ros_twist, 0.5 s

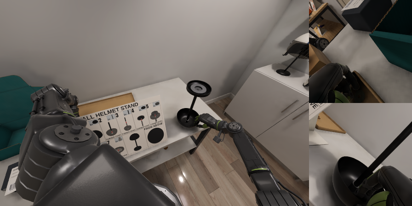R 571 68 49, 9 35 -93, 25 90 37, 0, tips 13 38 124, 22 50 124, 6 52 126, -10 43 56, -22 41 51. L 69 682 -1, -1 1 -100, 75 66 0, 19, tips 16 -23 106, 17 -70 107, 6 -44 74, -10 -41 66, -22 -39 60. Base. Head 37 46. Camera 87 52 673, 55 41 -73, 60 -80 0

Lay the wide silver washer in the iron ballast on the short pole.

right_twist: {linear: {x: 0.000, y: 0.000, z: 0.000}, angular: {x: 0.00, y: 0.00, z: 0.00}}
right_gripper: {position: 0.000}
right_thumb: {thumb_x: 0.000, thumb_y: 0.000, thumb_z: 0.000}
right_index: {index_x: 0.000, index_y: 0.000, index_z: 0.000}
right_middle: {middle_x: 0.000, middle_y: 0.000, middle_z: 0.000}
right_ring: {ring_x: 0.000, ring_y: 0.000, ring_z: 0.000}
right_little: {little_x: 0.000, little_y: 0.000, little_z: 0.000}
left_twist: {linear: {x: 0.000, y: 0.000, z: 0.000}, angular: {x: 0.00, y: 0.00, z: 0.00}}
left_gripper: {position: 0.012}
left_thumb: {thumb_x: 0.002, thumb_y: -0.008, thumb_z: 0.000}
left_index: {index_x: 0.003, index_y: 0.014, index_z: 0.000}
left_middle: {middle_x: 0.000, middle_y: 0.000, middle_z: 0.000}
left_ring: {ring_x: 0.000, ring_y: 0.000, ring_z: 0.000}
left_little: {little_x: 0.000, little_y: 0.000, little_z: 0.000}
cmd_vel: {linear: {x: 0.000, y: 0.000}, angular: {z: 0.000}}
head: {pan: 0.00, tilt: 0.00}
